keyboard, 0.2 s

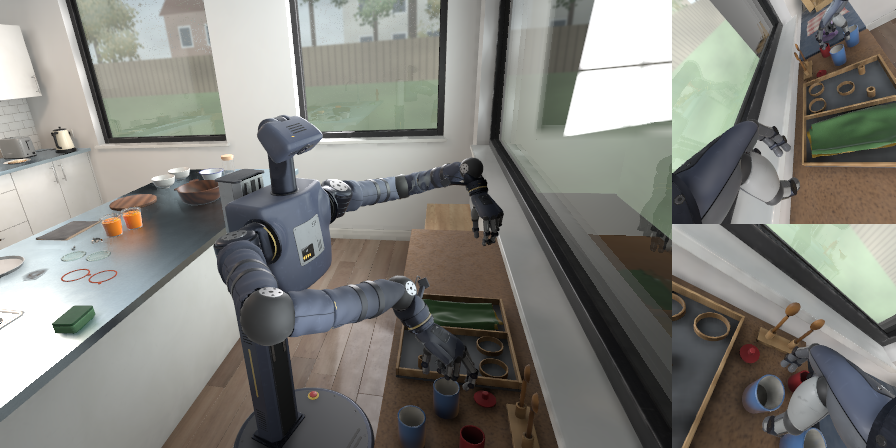R 203 664 711, -1 100 0, 86 0 -50, 76, tips 15 1 124, 24 92 125, 6 92 125, -10 40 66, -22 39 59. L 422 543 1162, 0 100 0, -25 0 97, 40, tips 15 -20 125, 24 -74 126, 6 -75 126, -10 -41 66, -21 -39 59. Base. Camera 768, -2 37 93, 100 7 0

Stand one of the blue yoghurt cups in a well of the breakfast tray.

R> a1 f11 w1
